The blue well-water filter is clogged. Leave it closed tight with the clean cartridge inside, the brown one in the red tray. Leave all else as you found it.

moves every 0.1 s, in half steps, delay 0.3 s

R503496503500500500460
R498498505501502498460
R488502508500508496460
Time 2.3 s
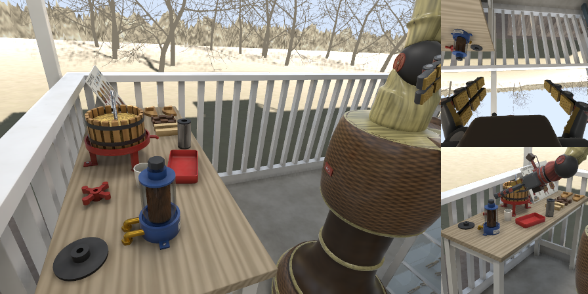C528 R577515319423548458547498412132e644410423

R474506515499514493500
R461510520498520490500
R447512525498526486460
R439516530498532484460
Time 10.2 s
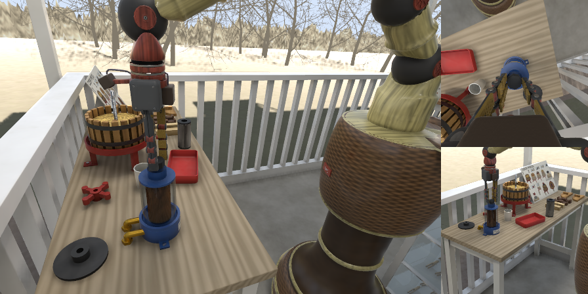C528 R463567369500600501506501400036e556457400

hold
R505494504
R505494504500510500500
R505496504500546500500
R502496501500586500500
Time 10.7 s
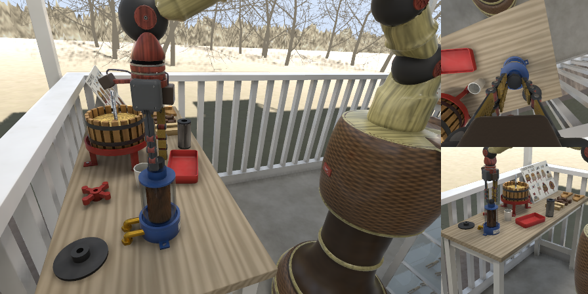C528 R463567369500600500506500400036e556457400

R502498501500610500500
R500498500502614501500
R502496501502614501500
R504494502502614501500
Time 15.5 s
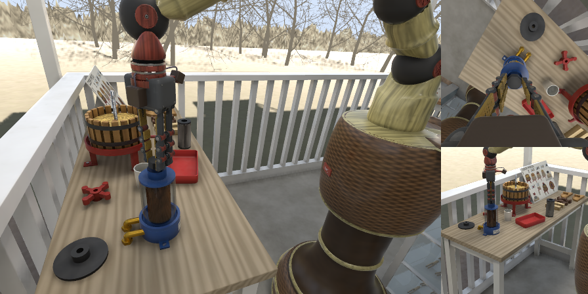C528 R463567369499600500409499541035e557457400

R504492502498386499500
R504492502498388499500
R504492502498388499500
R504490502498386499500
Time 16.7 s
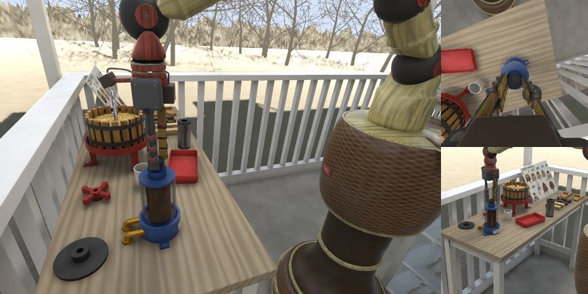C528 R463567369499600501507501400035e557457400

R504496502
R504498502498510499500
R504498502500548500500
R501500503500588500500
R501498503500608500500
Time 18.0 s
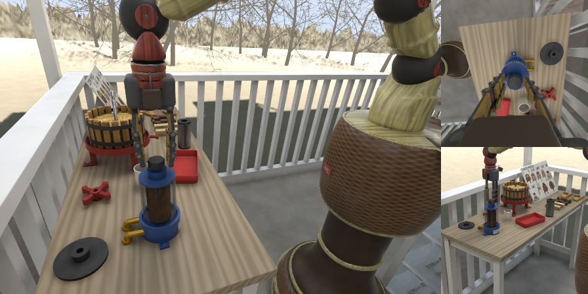C528 R464567369500600500402500481047e557458400

R504494502502614501500
R504494502500614500500
R504496502500612500500
R503496503500612500500
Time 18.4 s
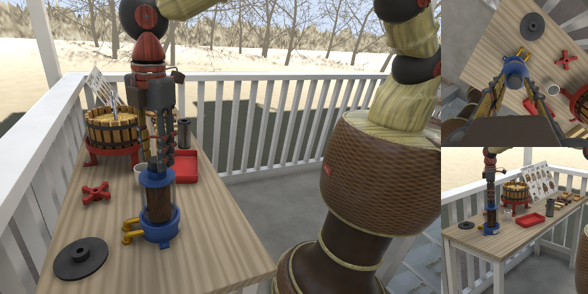C528 R463567369500600500420500560047e557458400

R503496503502614501500
R504496502502614501500
R504496502500614500500
R502496501500614500500
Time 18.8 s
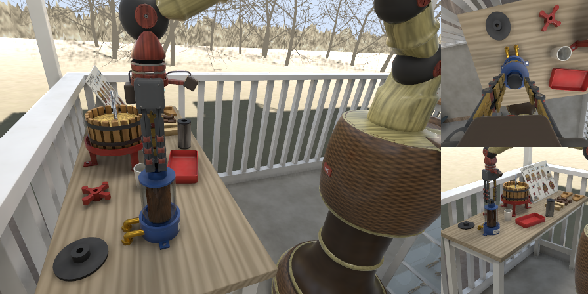C528 R464567369500600500489500599047e557458401

R501496503500614500500
R504496502502614501500
R503496503502614501500
R504496502502612501500
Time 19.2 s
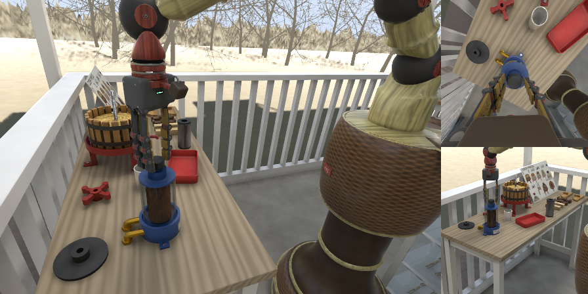C528 R464567369500600500565500576047e557458401

R504496502500612500482
R504496502500614500500
R501496503502614501500
R501496503502614501500
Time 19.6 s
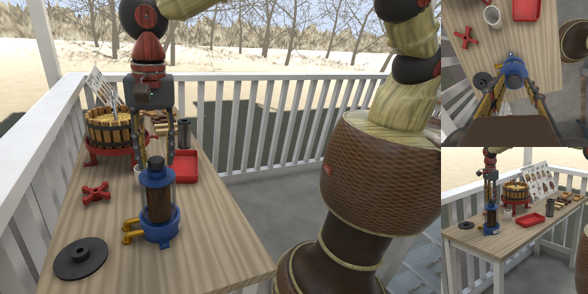C528 R464567369500600500600500504047e557458400

R504496502502598501500
R504494502499522502500
R504494502497440501500
R504494502498394499500
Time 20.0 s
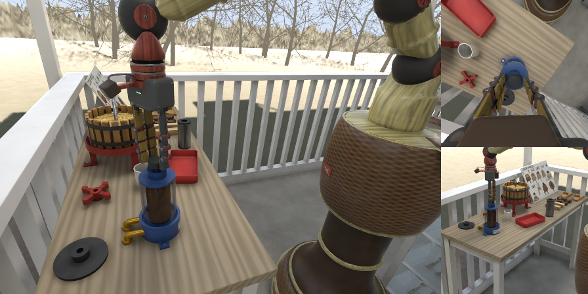C528 R464567369500600500571500430041e557458400

R504494502498386499500
R504494502498386499500
R504494502498386499490
R504494502498386499500
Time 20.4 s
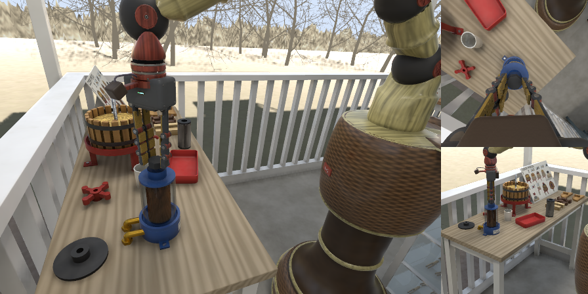C528 R463567369500600500593500464036e557458401

R504494502498386499500
R504492502498386499500
R504492502499386497500
R504492502499386497500
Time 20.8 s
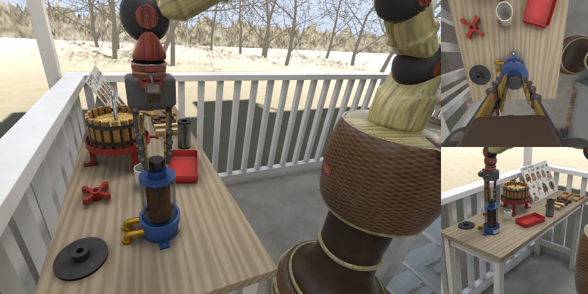C528 R464567369499600500590500544036e557458401

R504492502499386497500
R504492502499386497500
R504492502498386499500
R504492502498386499500
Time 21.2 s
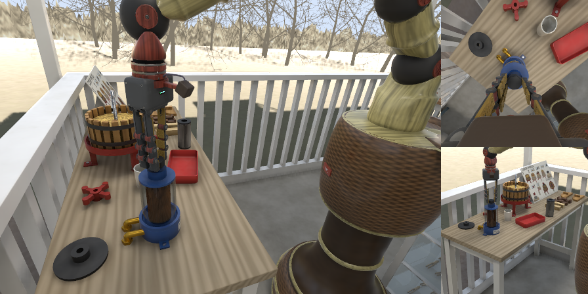C528 R463567369499600500529500596035e557458401

R504492502498386499500
R504490502496386498500
R504490502497386497500
R504490502497386497500
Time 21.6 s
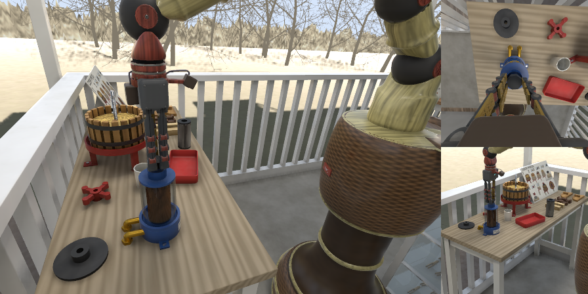C528 R463567369499600501449499586035e557458400

R504490502498386499500
R504490502498386499500
R504490502499386497500
R504490502499386497500
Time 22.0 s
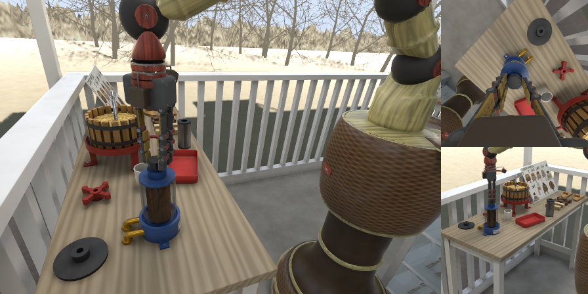C528 R463567369499600501402499521035e557458400

R504490502499386497500
R504490502499386497500
R504488502499386497500
R504488502499386497500
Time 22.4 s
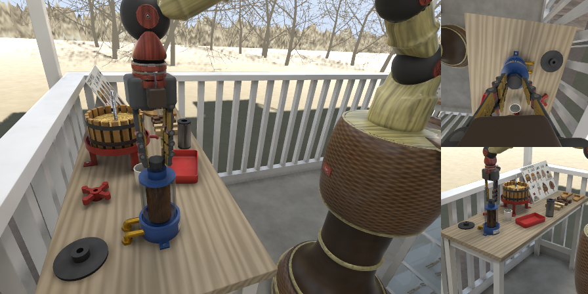C528 R463567369499600501418499443035e558457400

R504488502499394497500
R504488502498432499500
Re480506496
R504488502500496500500
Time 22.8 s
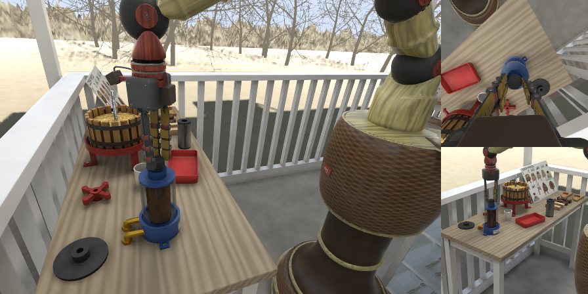C528 R463567369500600500486500401035e558457401

hold
hold
R504490502498502499511
R504492502
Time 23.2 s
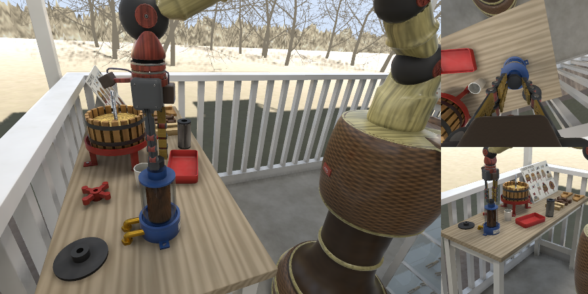C528 R463567369500600501506501400035e557457401

R504494502500502500500
R504496502500510500500
R504496502500548500500
R501500503500586500500
R501500503500608500500
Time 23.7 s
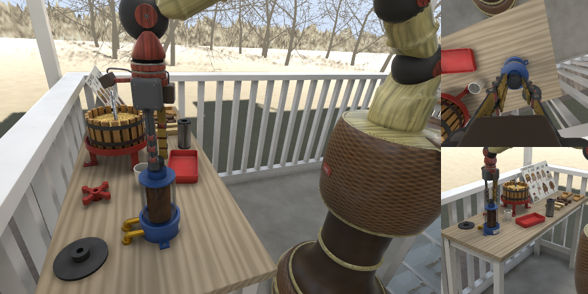C528 R464567369500600500506500400036e557457401

R501498503500614500500
R504496502502614501500
R504496502502614501500
R504496502502614501500
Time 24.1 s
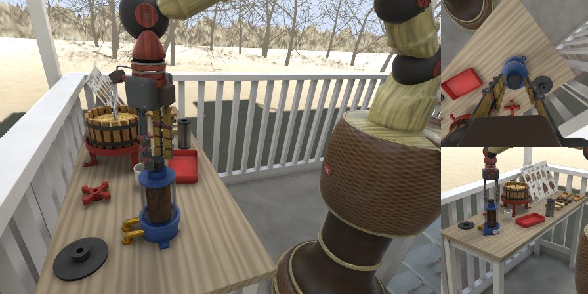C528 R464567369500600500456500410046e557458401

R503496503500614500500
R503496503500614500500
R503496503500614500500
R504496502503612499500
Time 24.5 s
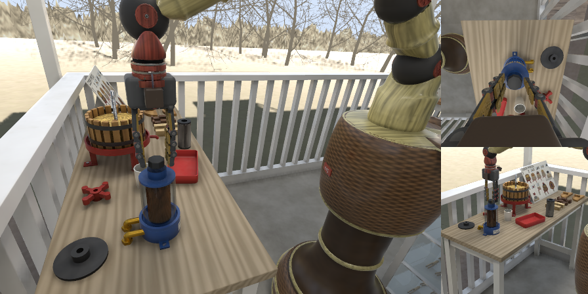C528 R464567369500600500404500472046e557458400

R504496502503612499500
R502496501502614501500
R501496503502614501500
R503494503500614500500
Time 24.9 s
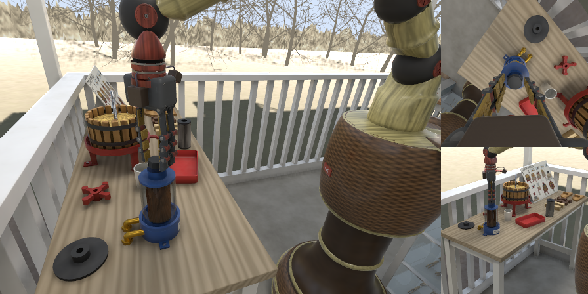C528 R464567369500600500414500551046e557458401

R503496503500614500500
R504494502502614501500
R504496502502614501500
R502496501502614501500
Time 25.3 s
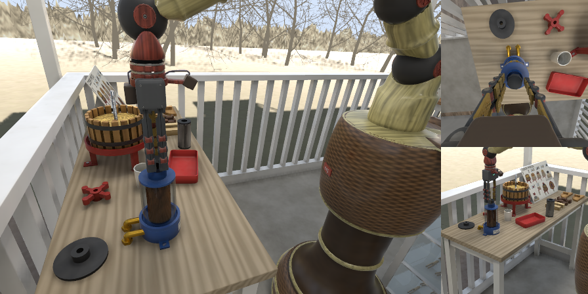C528 R464567369501600500479500598046e557458400

R503496503502614501500
R503496503502612501500
R504496502499612502500
R504496502499614502500
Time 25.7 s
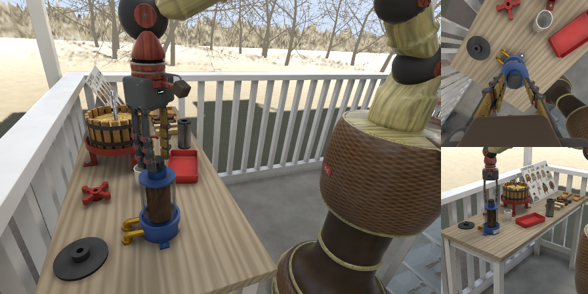C528 R464567369500600500557500582046e557458400

R504496502502614501483
R502496501502614501500
R502496501502614501500
R503496503500614500500
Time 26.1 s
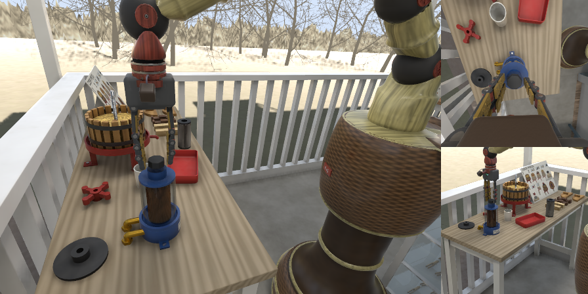C528 R464567369500600500599500514046e557458401

R503496503500598500500
R503496503500522500500
R504494502500440500500
R504494502497394501500
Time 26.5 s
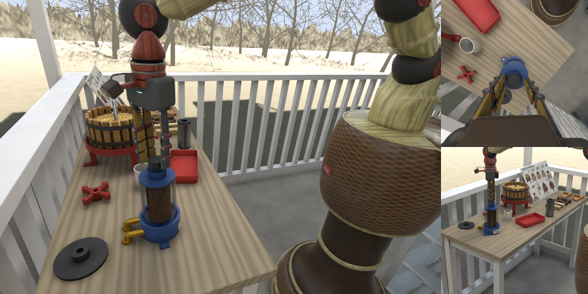C528 R464567369500600500577500437043e557458401

R504494502497386501500
R504494502498386499490
R504494500498386499500
R504494500498386499500
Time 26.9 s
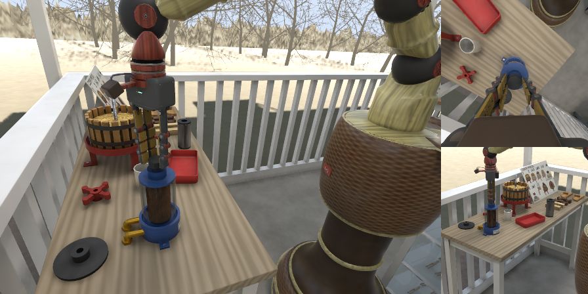C528 R464567369500600500589500454036e557458401

R504494500498386499500
R504492500498386499500
R504492502498386499500
R504492502498386499500
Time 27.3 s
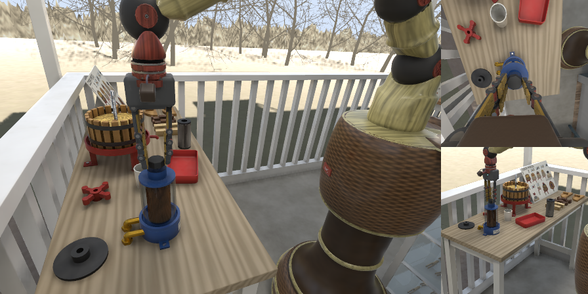C528 R463567369500600500594500534036e557458401

R504492502499386497500
R504492500499386497500
R504492500497386497500
R504492500498386499500
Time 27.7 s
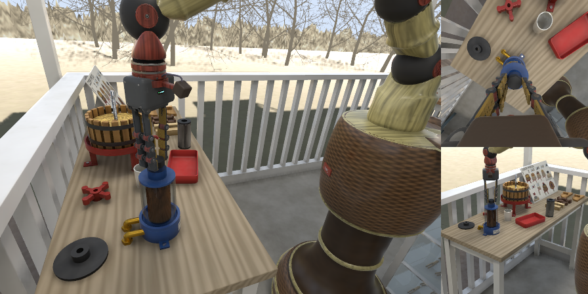C528 R463567369499600500539500592036e557458401

R504492502498386499500
R504490502496386498500
R504490502497386497500
R504490502497386497500
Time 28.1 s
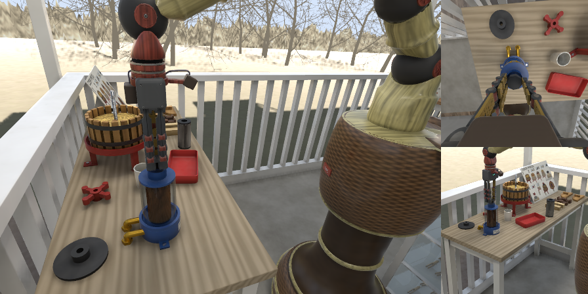C528 R463567369500600501459499591036e557458400

R504490502497386497500
R504490502497386497500
R504490502497386497500
R504490502499386497500
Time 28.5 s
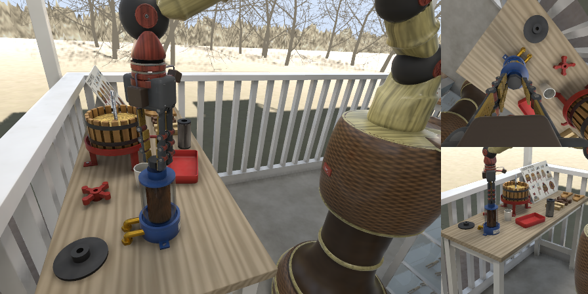C528 R463567369499600501405499531036e557458400

R504490502499386497500
R504488502499386497500
R504488502499386497500
R504488502499386497500
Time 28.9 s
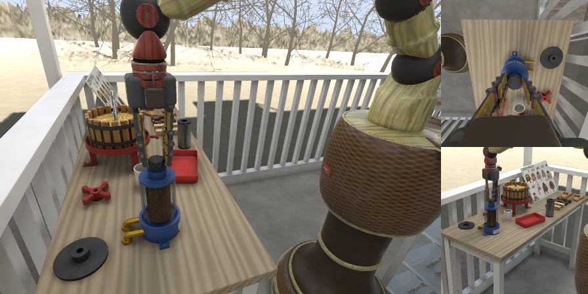C528 R464567369499600500412499452036e558457401

R504488502500394500500
R504488502500432500500
R504488502500474500500
hold
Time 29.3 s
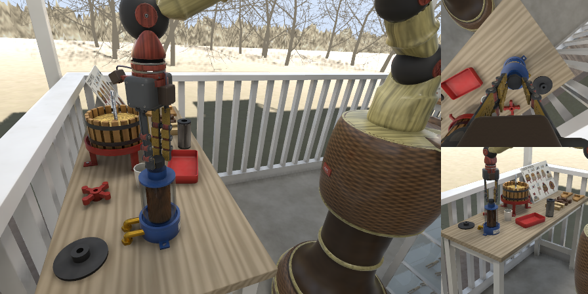C528 R464566369500600500476500403036e557458401

hold
R504490502500500500511
R504492502
R504494502500502500500
R502496501500510500500
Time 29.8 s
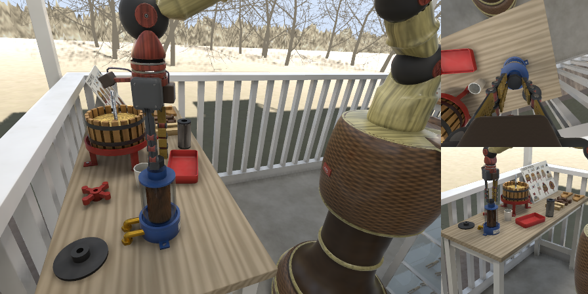C528 R464566369500600500506500400036e557458401

R504502502500546500500
R501504503500586500500
R503500503500608500500
R503498503502614501500
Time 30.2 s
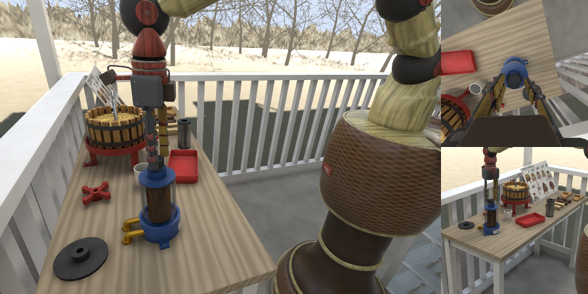C528 R464566369500600500500500400047e557458401

R505496504503614499500
R504496502500614500500
R502496501500614500500
R503496503502614501500
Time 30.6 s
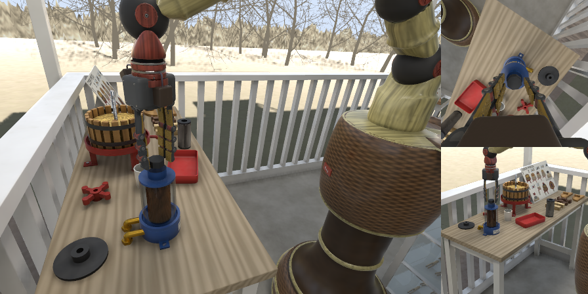C528 R464566369500600500430500428047e557458401

R503496503502614501500
R504496502502614501500
R504496502500612500500
R504496502500612500500
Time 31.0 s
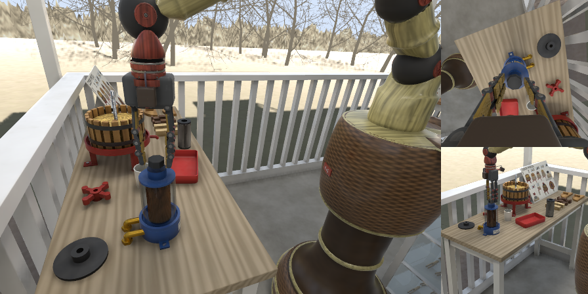C528 R463566369500600500400500502047e557458401

R503496503500614500500
R503496503502614501500
R501496503502614501500
R504496502500614500500
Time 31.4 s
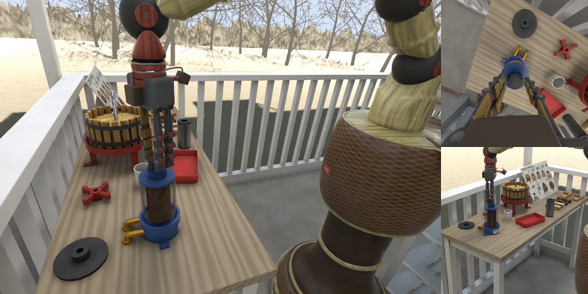C528 R464567369500600500433500574047e557458401

R504494502500614500500
R504496502500614500500
R502496501502614501500
R503496503502614501500
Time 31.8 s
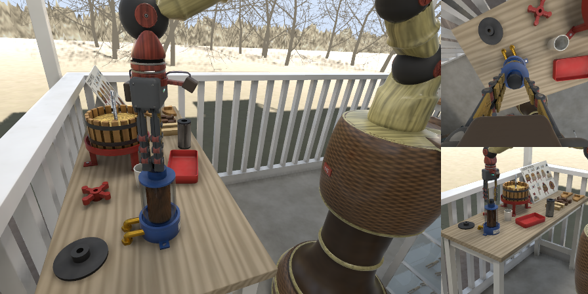C528 R464566369500600500510500600047e557458401

R503496503500612500500
R504496502500612500500
R504496502500614500500
R502496501502614501482
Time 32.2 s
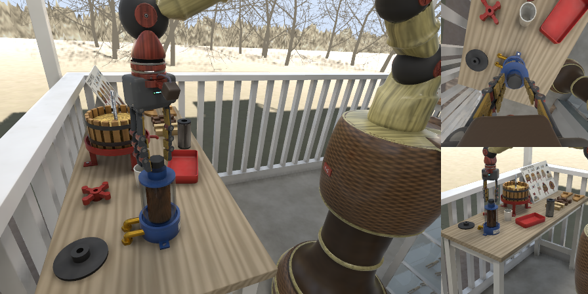C528 R464566369500600500580500561047e557458401

R503496503502614501500
R504496502502614501500
R504496502500614500500
R502496501500598500500
